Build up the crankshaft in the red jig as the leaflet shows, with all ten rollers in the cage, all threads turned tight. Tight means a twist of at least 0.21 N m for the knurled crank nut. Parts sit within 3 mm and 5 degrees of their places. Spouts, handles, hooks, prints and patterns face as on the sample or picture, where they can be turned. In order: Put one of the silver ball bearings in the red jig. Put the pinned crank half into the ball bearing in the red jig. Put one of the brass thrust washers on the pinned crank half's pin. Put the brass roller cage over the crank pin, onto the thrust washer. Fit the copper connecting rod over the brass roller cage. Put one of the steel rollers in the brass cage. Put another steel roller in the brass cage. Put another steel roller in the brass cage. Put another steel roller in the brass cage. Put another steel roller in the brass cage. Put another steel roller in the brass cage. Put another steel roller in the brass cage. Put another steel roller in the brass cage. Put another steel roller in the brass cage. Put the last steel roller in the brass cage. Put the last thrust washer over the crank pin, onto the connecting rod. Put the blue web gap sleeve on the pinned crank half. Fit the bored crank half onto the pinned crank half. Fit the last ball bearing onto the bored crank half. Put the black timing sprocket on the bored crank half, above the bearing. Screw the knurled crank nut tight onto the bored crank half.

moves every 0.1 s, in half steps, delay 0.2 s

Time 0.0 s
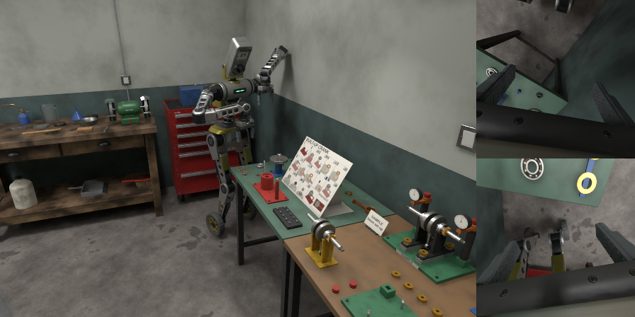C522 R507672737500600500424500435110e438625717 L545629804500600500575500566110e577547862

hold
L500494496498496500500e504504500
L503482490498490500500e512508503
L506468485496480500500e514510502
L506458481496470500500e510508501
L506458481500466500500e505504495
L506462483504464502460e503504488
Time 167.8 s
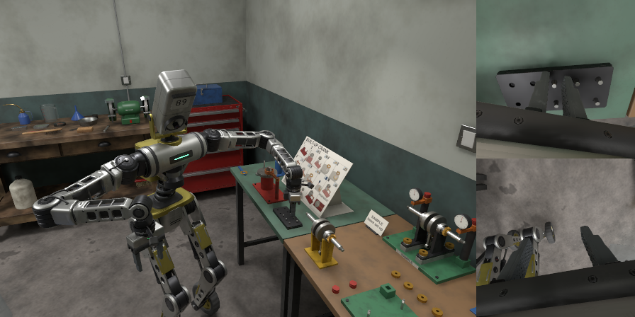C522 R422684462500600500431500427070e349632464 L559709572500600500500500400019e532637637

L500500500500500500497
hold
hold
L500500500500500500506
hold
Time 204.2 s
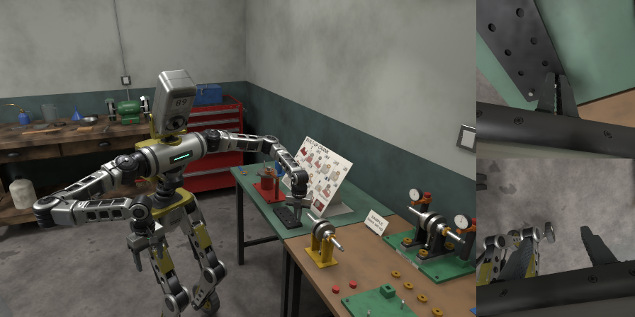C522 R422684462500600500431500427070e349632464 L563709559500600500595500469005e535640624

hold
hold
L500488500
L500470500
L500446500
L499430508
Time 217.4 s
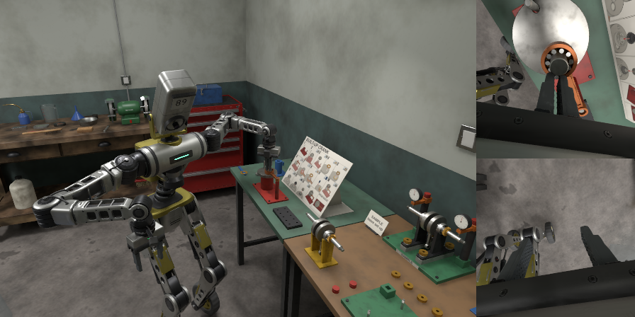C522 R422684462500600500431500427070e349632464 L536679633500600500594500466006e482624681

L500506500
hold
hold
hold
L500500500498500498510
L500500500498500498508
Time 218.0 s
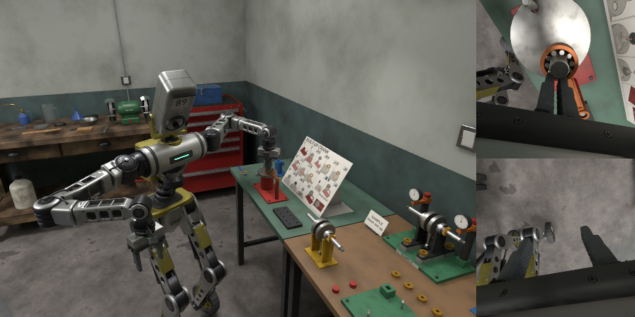C522 R422684462500600500431500427070e349632464 L536680633500600500594500466006e482623681

L500500500500500500500
hold
hold
hold
hold
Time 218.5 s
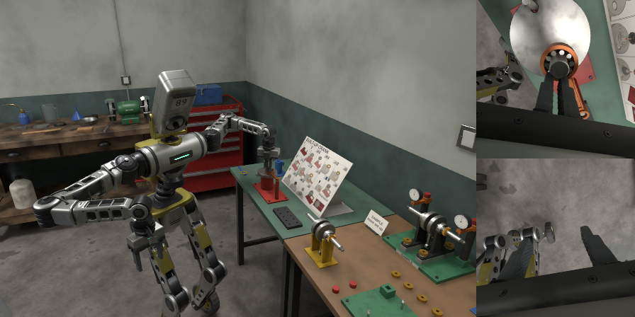C522 R422684462500600500431500427070e349632464 L536680633500600500594500466014e481624681

hold
L500488500
L498472498
L497452492500502500500e508506497
L497440479500506500540
L490466448500514500540
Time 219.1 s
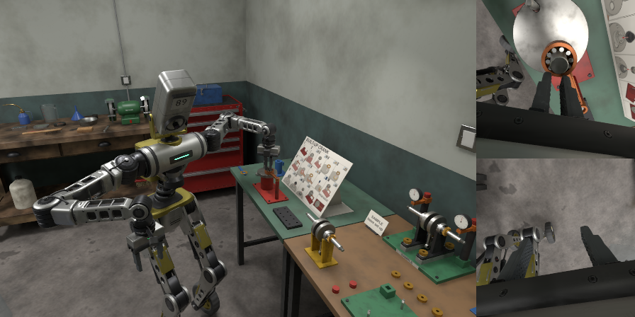C522 R422684462500600500431500427070e349632464 L535674632500600500594500466014e482624681

L486504418500520500533
L484528405500522500500
L482536405500522502500
L482540405500522502500
L482540403500524500500
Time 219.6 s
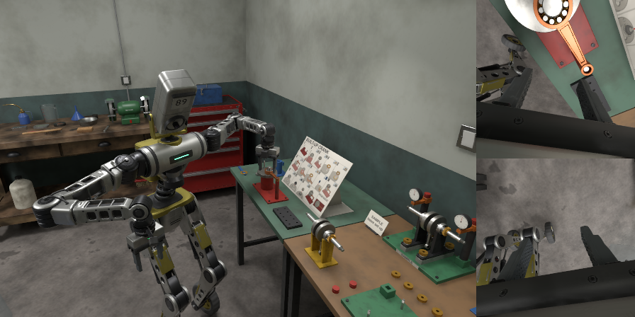C522 R422684462500600500431500427070e349632464 L532675612500600500587500450065e497623675

L482540403500524500500
L482540405500522500500
L484540405498522500500
L484538405498522500500
L482538405500522500500e568520408
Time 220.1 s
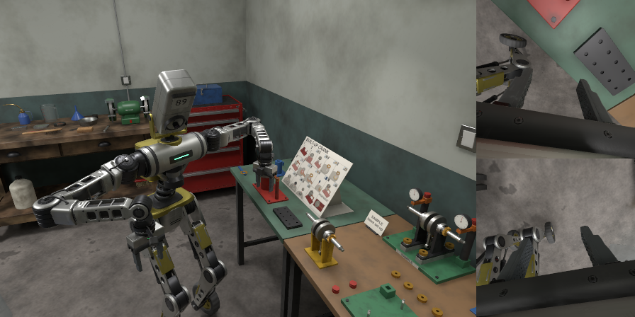C522 R422684462500600500431500427070e349632464 L526687583500600500572500431065e520627657

L482538405500522500500e557522400
L483536407498522500500e544526403
L483538413498522500500e534526407
L488528432498518500500e521518426
L492518453500512500500
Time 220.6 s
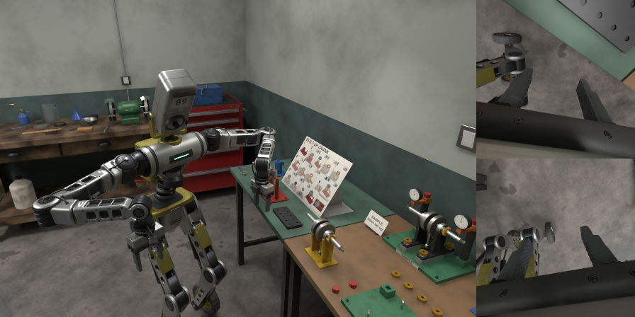C522 R422684462500600500431500427070e349632464 L521697558500600500556500417065e535634630

L493512473500506500500
L498506486
L500502496498502500500
L500500500
L500500500500500500500
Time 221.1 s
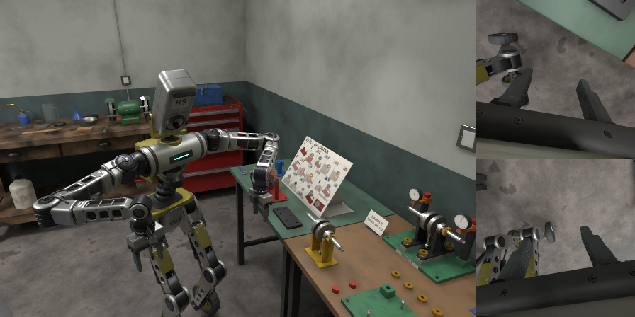C522 R422684462500600500431500427070e349632464 L520700552500600500552500415065e536636622

hold
hold
B498500498
B494500494
B490500489
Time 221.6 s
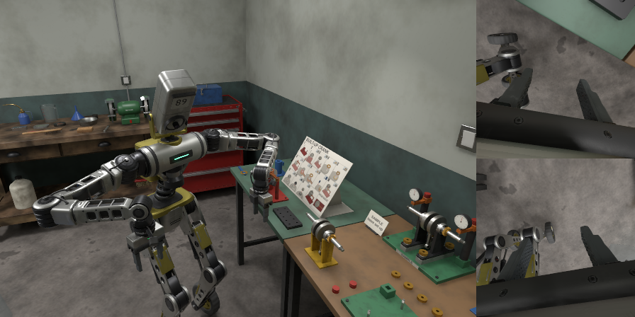C522 R421684462500600500431500428070e349632464 L520700552500600500552500415065e536636622

B485500484
B481500479
B477501475
R498500500 B473501471
B469501467
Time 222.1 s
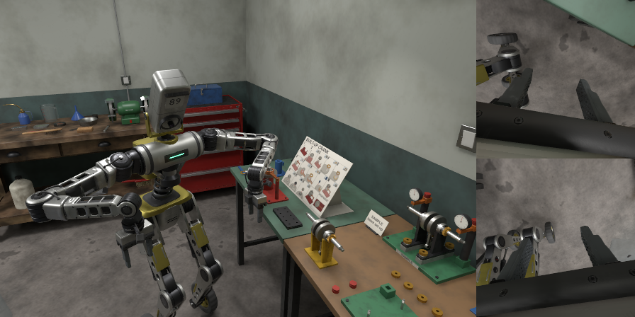C522 R407684468500600500426500432070e335632475 L512700552500600500546500411065e533636620

L498498500 B465501462
B462501458
B458502455
L500500500 B454502451
B451503447
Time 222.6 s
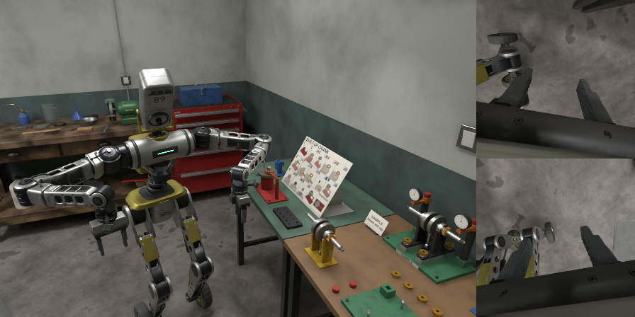C522 R378684485500600500417500444070e308632503 L494699552500600500533500405065e525636617

R498500502 B448503444
B445503441
L500500500 B443503438
B440504435
B437504432
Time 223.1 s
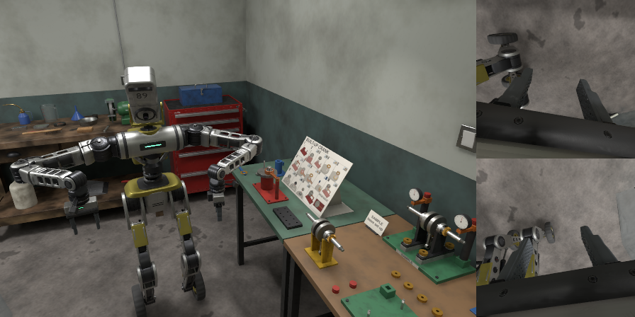C522 R339684518500600500407500463070e275632551 L467699558500600500511500401065e512636614

B435504429
B434504427
L500500500 B432505426
B430505425
B428505423
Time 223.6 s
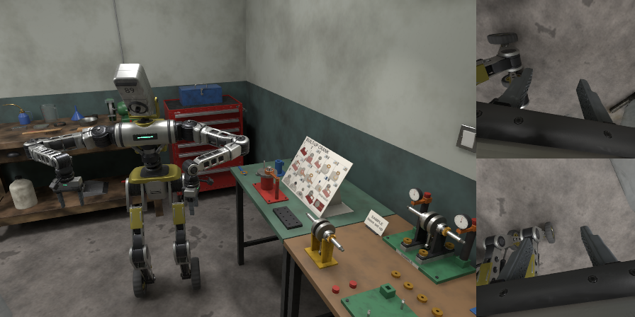C522 R304684569500600500401500490070e251632619 L438699573500600500484500401065e496636615

B427505421
B427506420
B426506420
B426505420
B426505420
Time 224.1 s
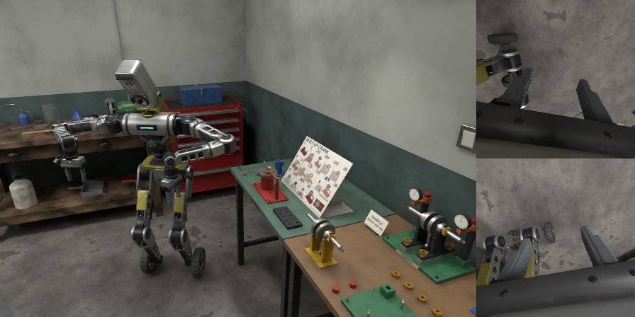C522 R282684635500600500402500520070e246632698 L411699599500600500455500411065e479636621

B426506420
B426506420
B427505420
B428505422
B429505423
